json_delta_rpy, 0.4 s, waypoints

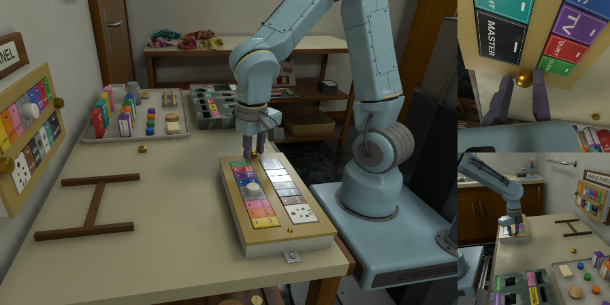R 410 16 55, -1 -1 -100, 87 49 -1, 29. Camera 576 600 388, -17 -86 -48, -98 19 2

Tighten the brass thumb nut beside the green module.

{"arm": {"position": {"x": -9.2, "y": 6.2, "z": 0.4}, "rotation": {"roll": 0.0, "pitch": 0.0, "yaw": 52.7}}}
